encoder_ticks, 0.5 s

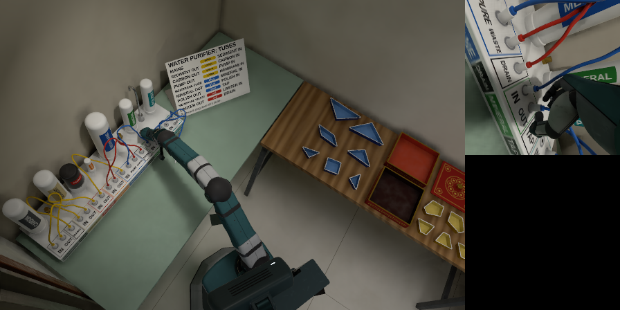R joints -5 45 70 20 -42, 803 49 73, 28 -38 -88, 80 60 0, 16, tips 17 25 106, 17 69 108, 6 44 78. Torso joints 480. Base. Camera -12 351 1580, 32 -33 -89, -56 -82 11
1995,2557,2846,2272,1576,16,17,25,106,17,69,108,6,44,78,480,0,0,2048

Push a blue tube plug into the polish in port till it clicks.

1994,2474,2912,2290,1572,16,17,25,106,17,68,108,6,44,78,480,0,0,2048
